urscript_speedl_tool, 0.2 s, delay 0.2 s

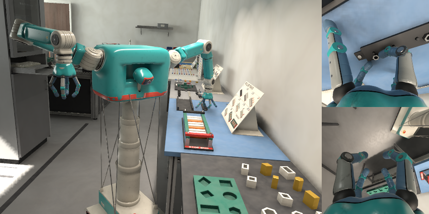R -370 257 1012, 0 100 0, 98 0 18, 49, tips 0 -31 123, 31 0 123, 0 31 123, -31 0 123. L 397 544 1974, 1 100 0, -35 0 94, 23, tips 0 18 111, 92 0 112, 0 -18 111, -90 0 114. Base. Camera 559, 2 27 96, 100 -6 0

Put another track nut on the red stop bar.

speedl(in_tool([0.000, 0.000, 0.000, 0.00, 0.00, 0.00]), a=5) # right
rq_move(157) # right
set_thumb([0.000, 0.000, 0.000]) # right
set_index([0.000, 0.000, 0.000]) # right
set_middle([0.000, 0.000, 0.000]) # right
set_ring([0.000, 0.000, 0.000]) # right
speedl(in_tool([-0.001, 0.002, 0.002, 0.00, 0.00, 0.00]), a=5) # left
rq_move(210) # left
set_thumb([0.000, 0.000, 0.000]) # left
set_index([0.000, 0.000, 0.000]) # left
set_middle([0.000, 0.000, 0.000]) # left
set_ring([0.000, 0.000, 0.000]) # left
set_base([0.000, 0.000, 0.00])
